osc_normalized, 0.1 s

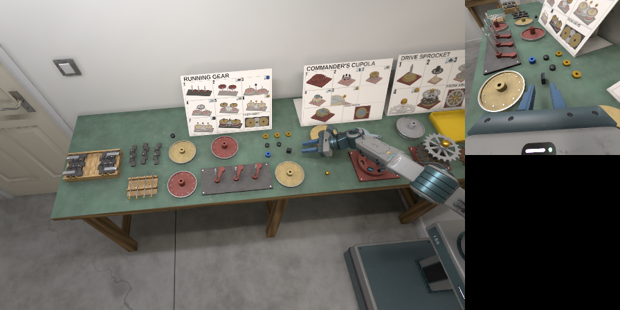R 622 -509 68, 79 -26 -55, -31 -95 1, 30. Base. Camera 988 168 1127, -2 -53 -84, -100 9 -3

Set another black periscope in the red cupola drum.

[0.060, -0.022, -0.019, 0.000, 0.000, 0.000, 0.53, 0.000, 0.000, 0.000]
